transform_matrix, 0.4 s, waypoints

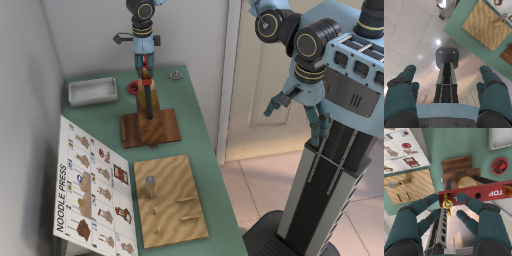R 295 -561 340, 1 0 -100, -68 -73 -1, 32, tips 18 -25 131, 19 24 130, -19 24 131, -19 -24 130. L 285 -13 472, 0 0 -100, 0 -100 0, 112, tips 19 66 131, 19 -66 131, -19 -66 131, -19 66 131. Base. Camera 906 263 1083, -50 -50 -71, -71 70 1
right matrix: 0.733 -0.680 0.011 0.295 -0.680 -0.733 0.003 -0.561 0.006 -0.010 -1.000 0.340; gripper: 0.032; thumb: 0.018 -0.025 0.131; index: 0.019 0.024 0.130; middle: -0.019 0.024 0.131; ring: -0.019 -0.024 0.130
left matrix: 1.000 0.000 -0.002 0.285 0.000 -1.000 0.002 -0.013 -0.002 -0.002 -1.000 0.472; gripper: 0.112; thumb: 0.019 0.066 0.131; index: 0.019 -0.066 0.131; middle: -0.019 -0.066 0.131; ring: -0.019 0.066 0.131
base: 0.000 0.000 0.000

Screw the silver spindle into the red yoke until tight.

right matrix: 0.736 -0.677 0.011 0.295 -0.677 -0.736 0.004 -0.562 0.005 -0.010 -1.000 0.345; gripper: 0.037; thumb: 0.018 -0.026 0.131; index: 0.019 0.026 0.131; middle: -0.019 0.026 0.131; ring: -0.019 -0.026 0.131
left matrix: 1.000 0.000 -0.002 0.285 0.000 -1.000 0.001 -0.013 -0.002 -0.001 -1.000 0.472
